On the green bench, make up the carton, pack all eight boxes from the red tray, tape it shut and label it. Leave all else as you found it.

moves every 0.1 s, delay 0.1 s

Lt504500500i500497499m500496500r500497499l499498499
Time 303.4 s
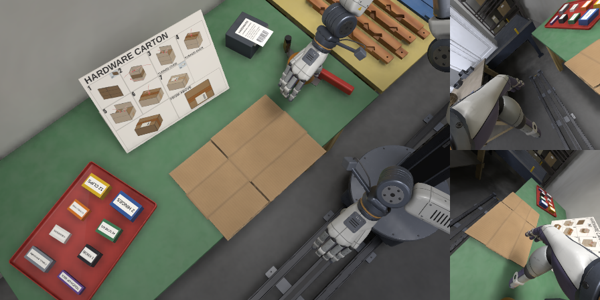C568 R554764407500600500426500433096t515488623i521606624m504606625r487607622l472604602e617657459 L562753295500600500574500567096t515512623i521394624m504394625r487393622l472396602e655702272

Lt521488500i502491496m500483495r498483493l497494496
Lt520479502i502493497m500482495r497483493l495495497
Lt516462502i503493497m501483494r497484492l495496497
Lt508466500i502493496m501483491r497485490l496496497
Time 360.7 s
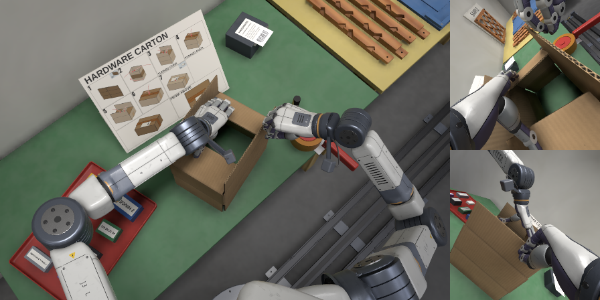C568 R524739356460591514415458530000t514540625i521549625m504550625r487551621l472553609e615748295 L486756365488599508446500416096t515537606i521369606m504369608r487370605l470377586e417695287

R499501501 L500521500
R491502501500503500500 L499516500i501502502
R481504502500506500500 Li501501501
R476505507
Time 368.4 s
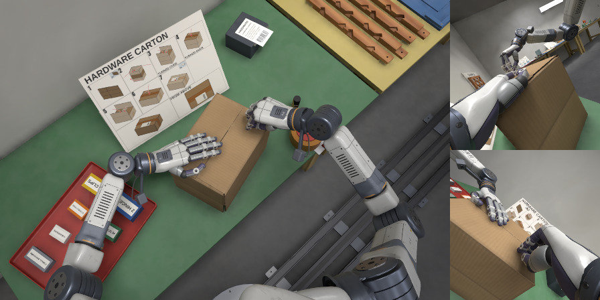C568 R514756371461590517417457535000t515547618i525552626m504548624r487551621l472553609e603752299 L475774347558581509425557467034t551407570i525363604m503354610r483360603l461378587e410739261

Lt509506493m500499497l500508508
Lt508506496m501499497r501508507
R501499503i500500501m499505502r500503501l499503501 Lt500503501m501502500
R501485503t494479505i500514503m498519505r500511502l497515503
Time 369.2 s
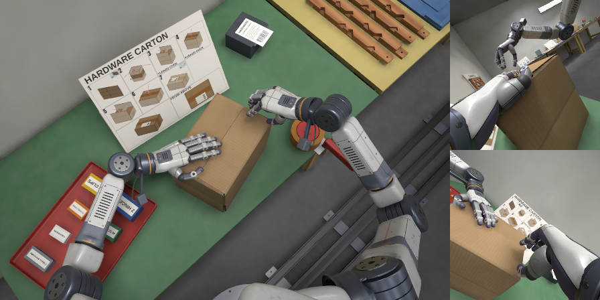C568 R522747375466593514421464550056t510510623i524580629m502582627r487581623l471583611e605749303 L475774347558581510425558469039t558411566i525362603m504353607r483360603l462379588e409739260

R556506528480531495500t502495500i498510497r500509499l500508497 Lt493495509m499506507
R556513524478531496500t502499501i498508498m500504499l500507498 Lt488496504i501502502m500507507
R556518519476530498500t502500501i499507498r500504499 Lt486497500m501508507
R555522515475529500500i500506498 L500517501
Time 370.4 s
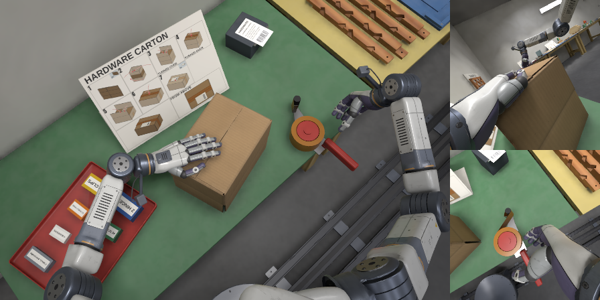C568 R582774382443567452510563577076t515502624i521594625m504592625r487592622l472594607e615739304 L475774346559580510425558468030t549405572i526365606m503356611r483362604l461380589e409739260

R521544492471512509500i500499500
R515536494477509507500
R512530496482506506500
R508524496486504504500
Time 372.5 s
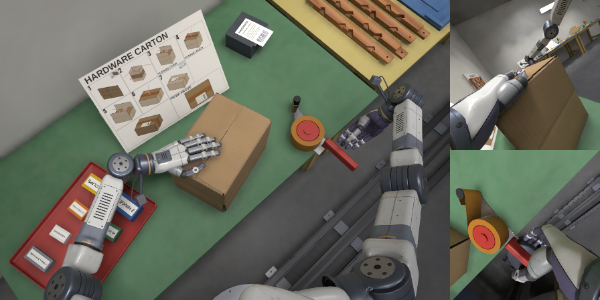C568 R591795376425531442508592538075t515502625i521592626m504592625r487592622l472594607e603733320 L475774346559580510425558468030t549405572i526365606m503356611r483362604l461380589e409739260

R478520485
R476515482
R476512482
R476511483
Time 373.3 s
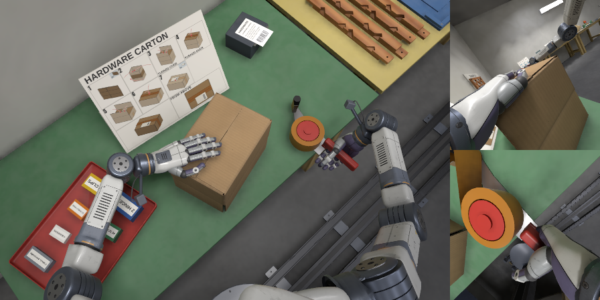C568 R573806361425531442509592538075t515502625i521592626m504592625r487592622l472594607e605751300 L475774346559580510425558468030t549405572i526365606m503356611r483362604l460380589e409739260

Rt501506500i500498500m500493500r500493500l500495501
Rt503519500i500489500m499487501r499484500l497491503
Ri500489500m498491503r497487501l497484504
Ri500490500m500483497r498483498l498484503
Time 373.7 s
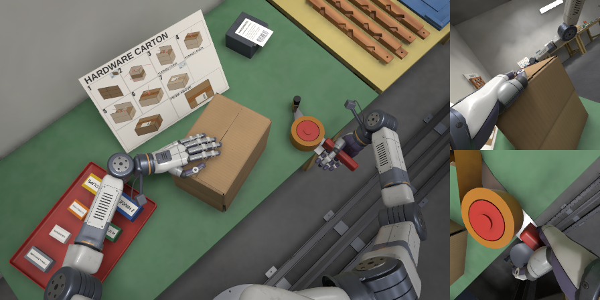C568 R573806361425531442508592538057t516512625i521586626m504583626r487582622l471588609e605751300 L475774346559580510425558468030t549405572i526365606m503356612r483362604l461380589e409739260

Ri500491499m501483496r500484496l499484502
Ri500492499m502483495r502484496l502484500
Ri501494499m501485494r502485494l503485499
Ri501500500m500485493r502485493l505486498
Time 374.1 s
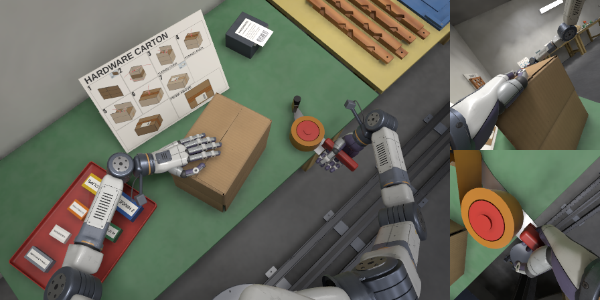C568 R573806361425530442508592538034t518521625i521575625m505564623r486563618l470567612e605751300 L475774346559580510425558468030t549406572i526365606m503356611r483362604l461380589e409739260

Ri501507501m500486492r502486493l505486497
Ri500513501m500487491r502487492l505487496
Ri499515500m500488490r502488491l505487495
Ri498513499m501488489r502488490l505488494
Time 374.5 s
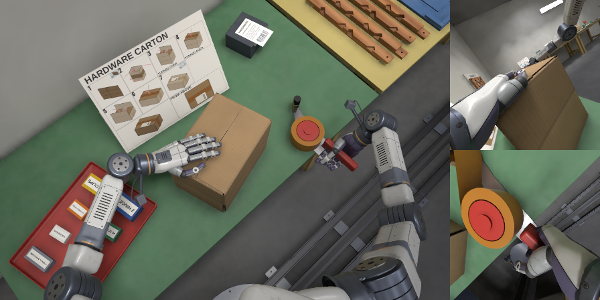C568 R573806361425530442508592538029t518521625i522583626m504547612r489545609l476549608e605751300 L475774346559580510425558468030t549405572i526365606m503356612r483362604l461380589e409739260

Ri498504500m501489489r501489489l505488493
Rt501515500i500487501m500491489r501490489l498505500
Rt503527495m500491488r501491488l498506501
Rt505537485i501486500m500492487r501492488l498506501
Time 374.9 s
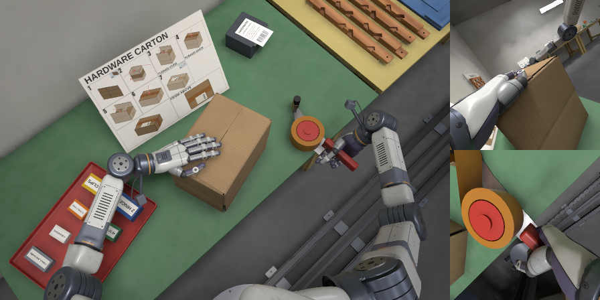C568 R573806362425530442508592538017t518527625i520584626m505533598r490532596l478542603e605751300 L475774346559580510425558468030t549405572i526365606m503356612r483362604l461380589e409739260

Rt506537480i500499499m500495489r501493488l500501498
Rt505533475i500493499m500497491r501496489l504492494
Rt504525475i500492498m500500493r500498492l505490492
Rt504522471i501488499m500501494r500500494l504490492
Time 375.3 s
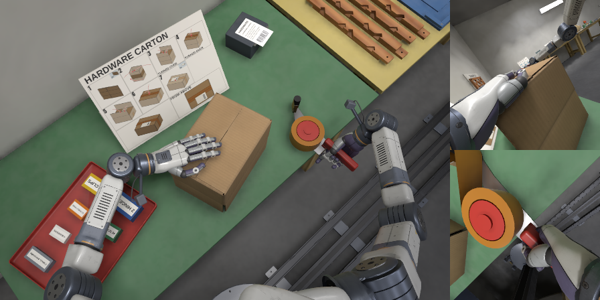C568 R573805361425531442508592538000t525568604i521576625m505527585r492524581l479542601e605751300 L475774346559580510425558468030t549405572i526365606m503356612r483362604l461380589e409739260

Rt503518473i501489498m500501494r500501494l504490491
Rt502516478i501489500m500501494r500502495l504491490
Ri500489500m501501494r500502496l505492490
Ri499491500m501501493r500503497l505493490
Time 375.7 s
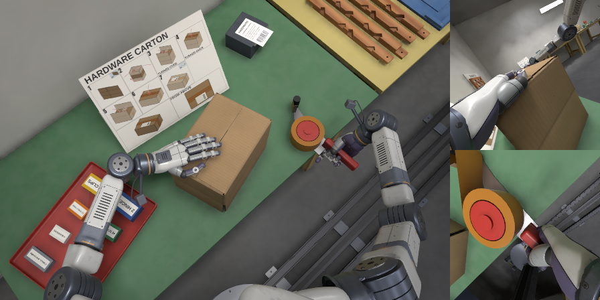C568 R573805362425531442508592538000t524572596i522575625m505529580r492525573l481532592e605751300 L475774346559580510425558468030t549405572i526365606m503356612r483362604l461380589e409739260

Ri498489500m502501493r500504498l505493489
hold
R500502502
R499490502i501496498r499502495
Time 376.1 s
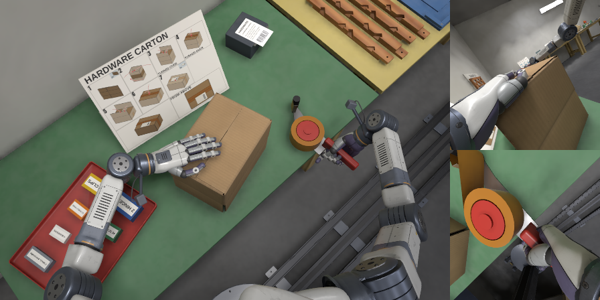C568 R573805362424531442507592539000t525572597i520577627m506530576r492529570l484527584e605751300 L475774346559580510425558468030t549405572i526365606m503356611r483362604l460380589e409739260

R498477505499499498500i501497498
R495467514507494497500m500501498l502498496
R490465524517488496500t500513484i501488498l502498495
R486470534525483494500t501512486i501486499l502497495
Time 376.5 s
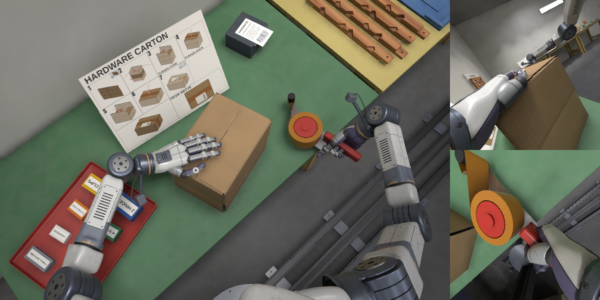C568 R572795364429537440508588546000t526575593i521580625m507531572r492530568l485524581e608750299 L475774346559580510425558468030t549405572i526365606m503356612r483362604l461380589e409739260

R484476538528481494500i501486499l502497495
R486478541529480493500
R488477541530480492500l502498496
R490474542531480492500l502498494
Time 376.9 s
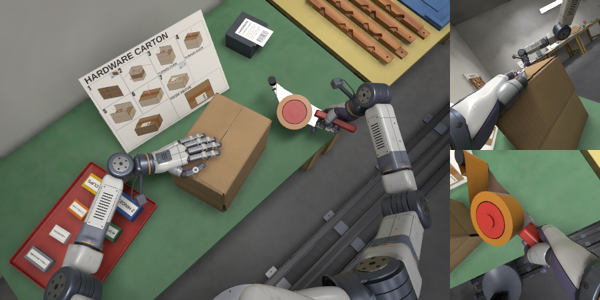C568 R567785379451567444498563577000t526575593i522578624m507531572r492530567l485522578e606745306 L475774346559580510425558468030t549405572i526365606m503356612r483362604l461380589e409739260

R492470541530480491500l502497493
R496466541530481490500l501497493
R500463540530481489500l501497494
R509459538530483488500m500501498l502498494
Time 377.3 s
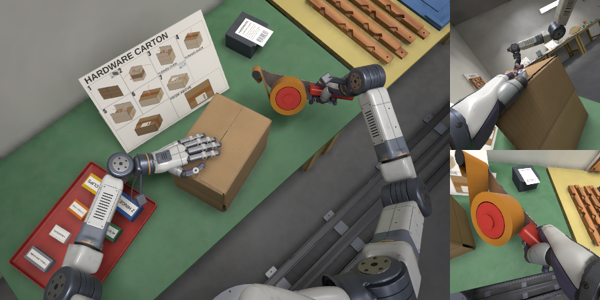C568 R566773396477592468479527594000t526575593i522577624m507531572r492530567l484521574e605740312 L475774346559580510425558468030t549406572i526365606m503356612r483362604l461380589e409739260

R518457536530484486500
R531462529527487483500
R540468522526488481500
R534481514522486477500
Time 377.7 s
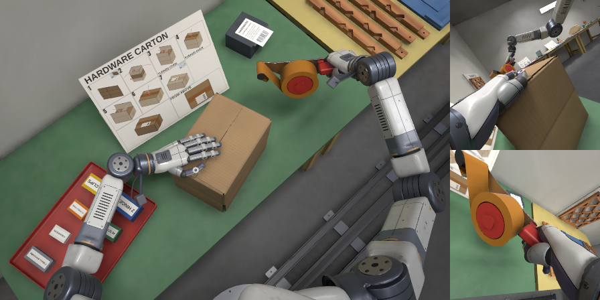C568 R577756410505600506460496592000t526575593i522577624m507532570r491530567l484521572e611734314 L475774346559580510425558468030t549405572i526365606m503356612r483362604l461380589e409739260

R519493508518484474500
R496497507515483473500
R478494509514481474500
R462489510514480475500
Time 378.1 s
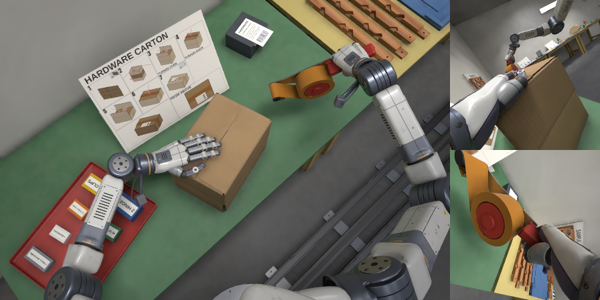C568 R583750414536586537437493578000t526575593i522577624m507532570r491530567l484521572e619730310 L475774346559580510425558468030t549405572i526365606m503356612r483362604l461380589e409739260

R453484510515479476500
R445479509516479476500
R441476507516480477500
R436473504517480478500
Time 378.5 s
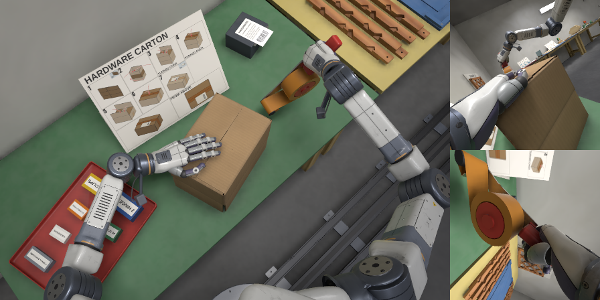C568 R564741418548557567417506555000t526575593i522577624m507532570r491530567l484521572e613730314 L475774346559580510425558468030t549406572i526365606m503356612r483362604l461380589e409739260

R435470501517480479500
R437470497517481480500
R439471494517483482500
R450476494514486486500
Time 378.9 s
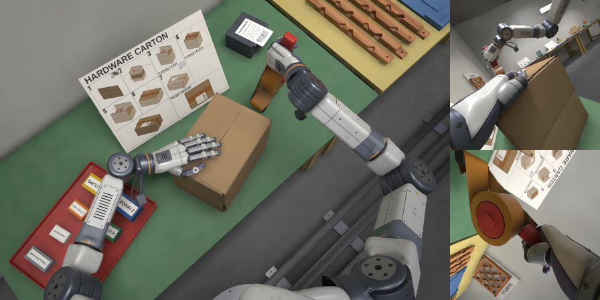C568 R537727418539522589409523534000t526575593i522577624m507532570r491530567l484521572e603731321 L475774346559580510425558468030t549405572i526365606m503356612r483362604l461380589e409739260

R464483497510490490500
R482492500505495495500
R494499502
hold
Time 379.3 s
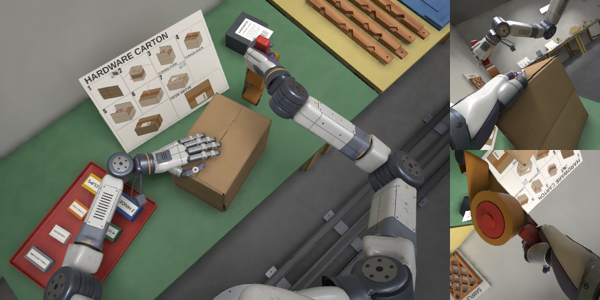C568 R524719416530506595409530527000t526575593i522577624m507532570r491530567l484521572e597730325 L475774347559580510425558468030t549405572i526365606m503356612r483362604l461380589e409739260

hold
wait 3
R500503504
hold
hold
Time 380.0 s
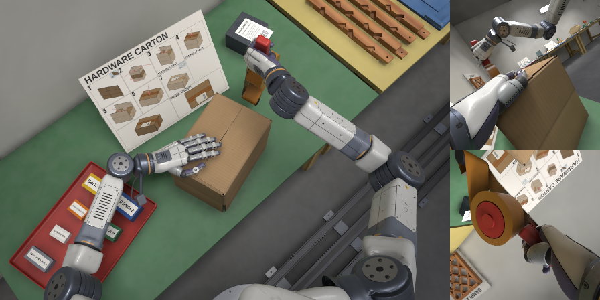C568 R524720416530506595408530527000t526575593i522577624m507532570r491530567l484521572e597730325 L475774347559580510425558468030t549405572i526365606m503356612r483362604l461380589e409739260

R499502504
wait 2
R494502494498500498500
R489502485498500497500
R486502481498500498500
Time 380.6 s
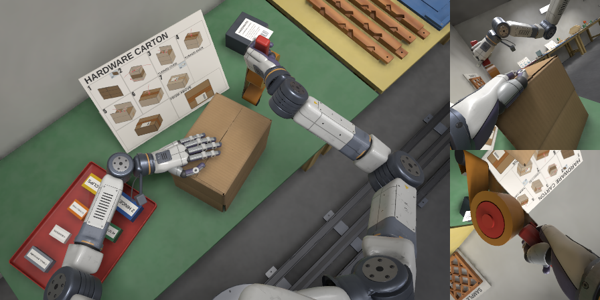C568 R523720415530506595409531527000t526575593i522577624m507532570r491530567l484521572e597730325 L475774347559580510425558468030t549406572i526365606m503356612r483362604l461380589e409739260

R486502483498501499500
R487503485
R488503486498500500500
R488504485497500501500
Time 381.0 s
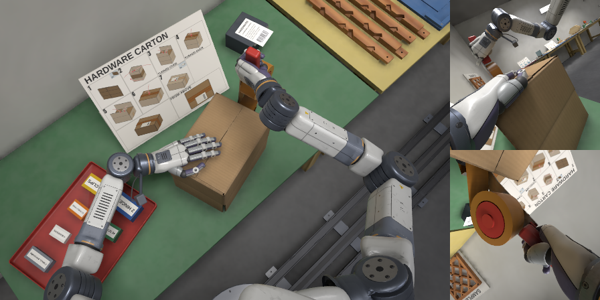C568 R518720406530506595410534527000t526575593i522577624m507532570r491530567l484521572e594732325 L475774347559580510425558468030t549405572i526365606m503356612r483362604l461380589e409739260

R488503485496500502500
R491504490l502498495
Ri500489499l501498494
Rl501498493
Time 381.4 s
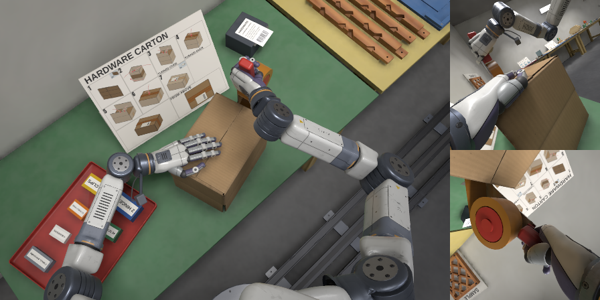C568 R515720401530505595410535527000t525573594i522575624m507532570r491530566l484520572e593734325 L475774347559580510425558468030t549405572i526365606m503356612r483362605l461380589e409739260

Ri500488499l500498494
hold
R495499499t502514483i500488498l500498495
R495491499494500503500
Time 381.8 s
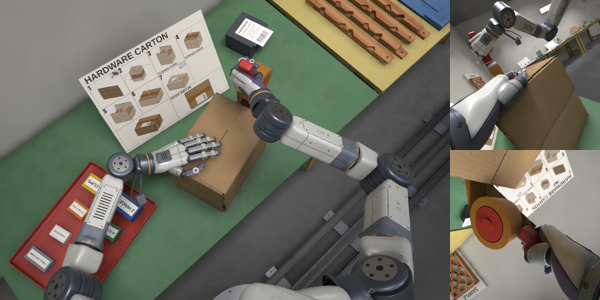C568 R515720401530504595410535527000t525573595i522575625m507532570r491530566l483520569e593734325 L475774347559580510425558468030t549406572i526365606m503356612r483362604l461380589e409739260

R495484499
R496481499495500503500
R495482498
R493484496496500502500
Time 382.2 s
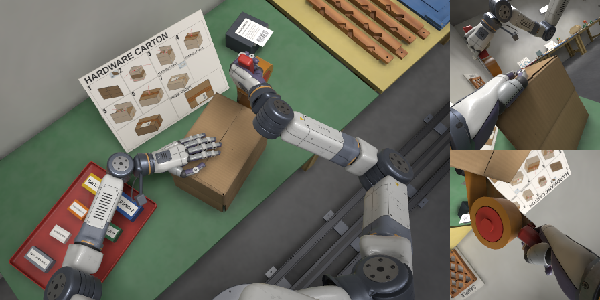C568 R514713400530503595411535527000t525573595i522574624m507532570r491530566l482520568e592732327 L475774347559580510425558468030t549405572i526365606m503356612r483362604l461380589e409739260

R491488493498500501500
R490492490499500501500
R489494487499500500500
R487496485500500500500
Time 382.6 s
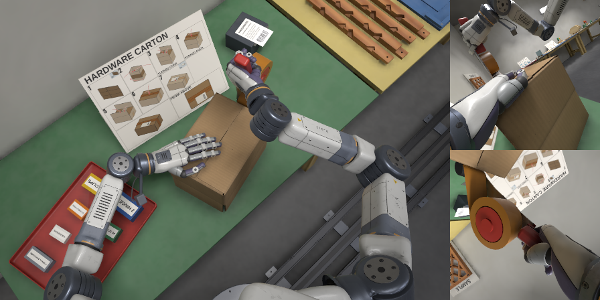C568 R512707397530497595412537529000t525573595i522574624m507532570r491530566l482520568e590730328 L475774347559580510425558468030t549405572i526365606m503356612r483362604l461380589e409739260

R485499483500500500500
R484503481500500500500
R484506481500500499500
R483505480500500499500
